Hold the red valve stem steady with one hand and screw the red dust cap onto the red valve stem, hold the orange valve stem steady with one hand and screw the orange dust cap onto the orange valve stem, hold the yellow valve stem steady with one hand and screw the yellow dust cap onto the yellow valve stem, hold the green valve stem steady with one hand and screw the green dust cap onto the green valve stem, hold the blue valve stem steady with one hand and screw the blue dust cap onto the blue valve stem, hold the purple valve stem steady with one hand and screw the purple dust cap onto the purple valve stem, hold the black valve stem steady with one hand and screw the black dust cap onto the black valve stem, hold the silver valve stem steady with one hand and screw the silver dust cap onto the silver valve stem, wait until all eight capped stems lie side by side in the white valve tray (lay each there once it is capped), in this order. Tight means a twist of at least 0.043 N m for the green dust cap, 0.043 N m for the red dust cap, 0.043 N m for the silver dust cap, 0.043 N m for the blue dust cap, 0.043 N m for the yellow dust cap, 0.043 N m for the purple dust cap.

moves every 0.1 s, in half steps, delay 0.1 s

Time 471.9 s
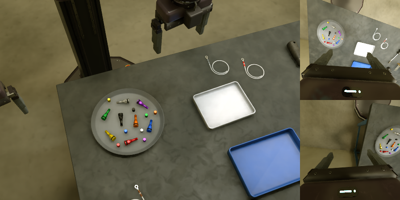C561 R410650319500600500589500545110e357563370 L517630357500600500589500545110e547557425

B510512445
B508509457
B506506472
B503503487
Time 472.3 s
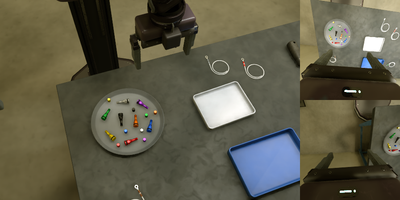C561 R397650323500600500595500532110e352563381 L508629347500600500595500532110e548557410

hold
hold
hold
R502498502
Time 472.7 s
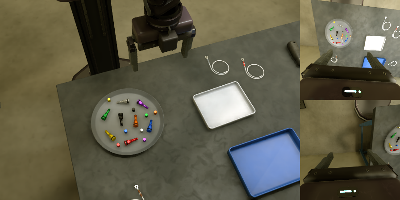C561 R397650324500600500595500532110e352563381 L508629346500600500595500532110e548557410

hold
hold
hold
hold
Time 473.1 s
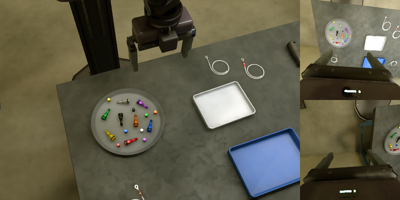C561 R397650323500600500595500532110e352563381 L508629346500600500595500532110e548557410

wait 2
L502500502500504500500
L504502501500508500500
L504504501500510500500
L504504501500514500500
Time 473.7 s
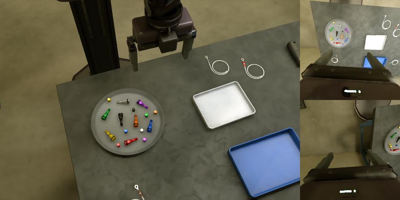C561 R397650323500600500595500532110e352563381 L508630346500600500596500527110e547557410

L504506501500520500500
L504508501500524502500
L504508499500526502500
L506510499498530500500e501510492
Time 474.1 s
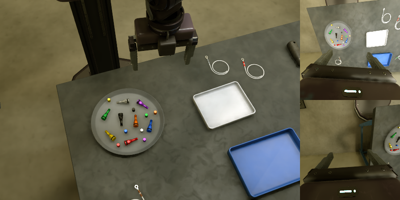C561 R397650323500600500595500532110e352563381 L509632345500600500600500509110e548557409

L506512499498534500500e504512491
L507514497500538500500e502510490
L509514497500542500500e499508492
L509516497500544500500e499510492
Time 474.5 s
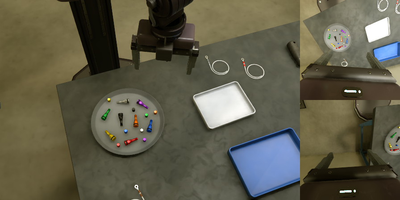C561 R397650323500600500595500532110e352563381 L510635344500600500598500480110e549559408

L509516497500546502500e501510492
L509518495500550502500e501510492
L509518495500552500500e501510492
L509520497498554500500e502512490
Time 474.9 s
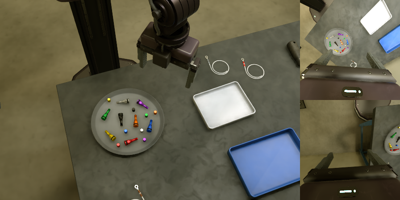C561 R397650323500600500595500532110e352563381 L512639342499600500583501444110e550561407

L511522498498558500500e504512491
L511522496500560500500e502512490
L511522496500562502500e502514490
L511524498500564500500e501514492
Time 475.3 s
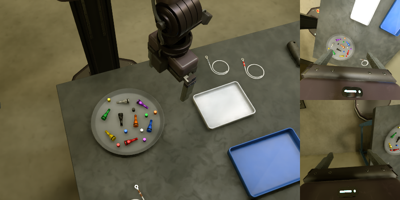C561 R397650323500600500595500532110e352563381 L514644341499600500549501413110e551564406

L513524496498566500500e501512492
L511524496498566502500e503514492
L513526498498566502500e504516491
L513528498498568500500e502514490
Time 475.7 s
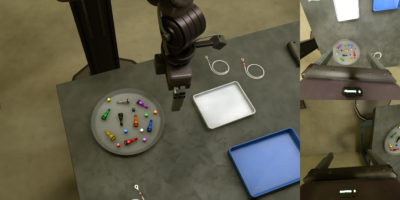C561 R397650323500600500595500532110e352563381 L517650340499600500500500400110e552567405

L513526498498570500500e502514490
L513526498498570500500e502516490
L513528498498568500500e502516490
L510528500500568500500e502516490
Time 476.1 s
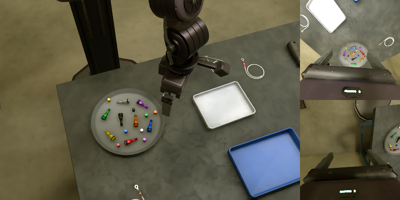C561 R397650323500600500595500532110e352563381 L519657339499600500449500414110e553569404

L512528500500570500500e501516492
L512526500498568500500e503514494
L512526500498568502500e503514494
L512526502500566500500e501514492
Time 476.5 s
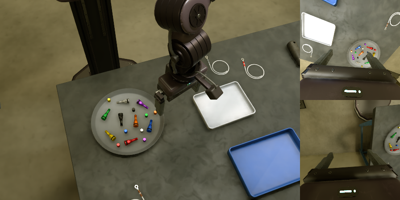C561 R397650323500600500595500532110e352563381 L521663338499600500412499453110e554572403

L512526502498564500500e501516492
L510526502498564500500e503514494
L509526504500562500500e501516492
L512522502500558500500e501512494
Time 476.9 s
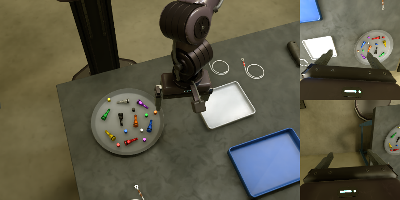C561 R397650323500600500595500532110e352563381 L524669338499600500400499500110e555575402

L512522502498556500500e503514494
L509522504498554500500e503514494
L509522506500552500500e501514494
L509520504500550500500e499512494
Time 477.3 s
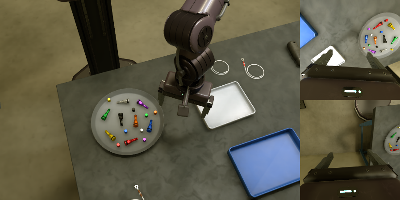C561 R397650323500600500595500532110e352563381 L526675338500600500409500542110e556578401

L508518503500548500500e501512496
L508516503500544500500e501512496
L508516503500540500500e501510496
L508514503498536500500e501508496
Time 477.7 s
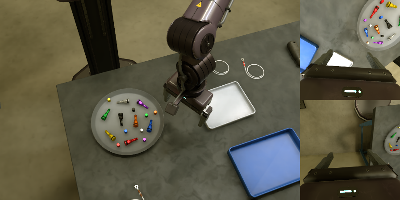C561 R397650323500600500595500532110e352563381 L527679338500600500429500570110e557580401

L507514505498532500500e501508496
L505512505500530500500e499508496
L503510505500526500500e497506495
L504508503500522500500e499508496
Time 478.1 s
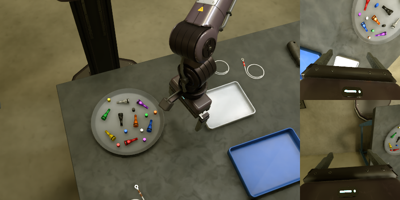C561 R397650323500600500595500532110e352563381 L528682339500600500447500585110e557581401

L504506503500518500500
L504506503500514500500
L503504505500510500500
L503500505500506500500
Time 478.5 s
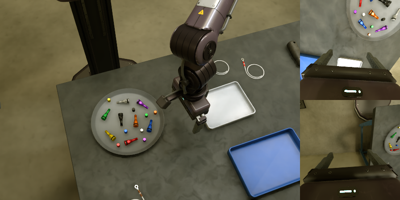C561 R397650323500600500595500532110e352563381 L529683339500600500457500590110e557582401

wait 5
L501498504
hold
hold
hold
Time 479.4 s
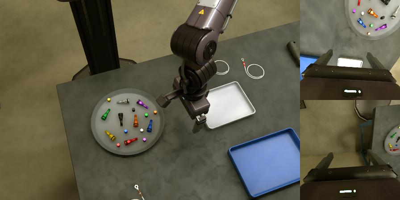C561 R397650323500600500595500532110e352563381 L529683339500600500458500591110e558581401

hold
R500500502500500498500
R500502500499498496500
R498502498497496493500
R496504497497494491500
R497508495498492487500
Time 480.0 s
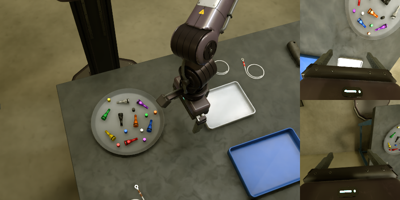C561 R396651322504600499594496534110e349565382 L529683339500600500458500591110e558581401

R497512493497490485500
R497514491495490483500
R499518492493490481500e476530512
R502520490492486478500
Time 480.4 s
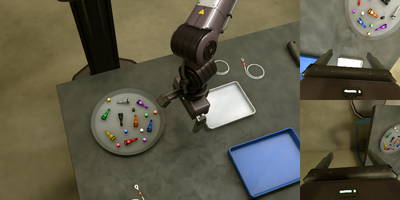C561 R396654320517599498590486541110e343572385 L529683339500600500458500591110e558581401

R506522489488484478500
R512526488486484475500
R518530489486482473500
R526532488483480473500e480562509
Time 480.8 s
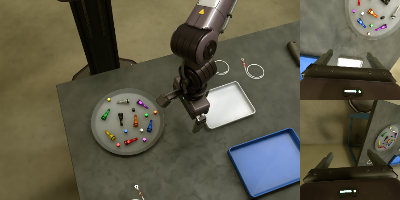C561 R398660317536593492580474554110e336585388 L529683339500600500458500591110e558581401

R537532486479478472500
R547532488477478470500
R557534490475476469500
R564532493477478471500
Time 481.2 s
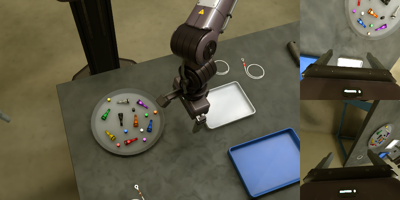C561 R407668313558581487562467571110e333602390 L529683339500600500458500591110e558581401

R560532503486484475500e507590493
R563530509493486481500e515574482
R574526515497484483500e525572474
R590522518495478483500e535574465
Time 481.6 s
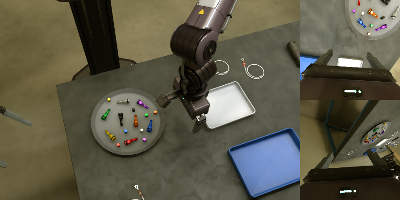C561 R421675313573568489546465582110e336619387 L529683339500600500458500591110e558581401

R602518522495474485500e542564457
R613512526492470486500e552558448
R620504531490466488500e559548441
R617498537491466492500e564532438
